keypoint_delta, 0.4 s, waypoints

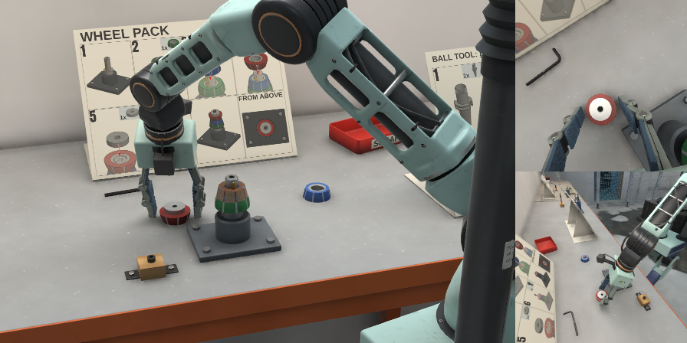R -153 704 1350, 1 94 35, 100 0 -4, 68. Camera 734, 0 43 90, 100 1 0

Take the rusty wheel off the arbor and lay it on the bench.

R513430490495501500504501500
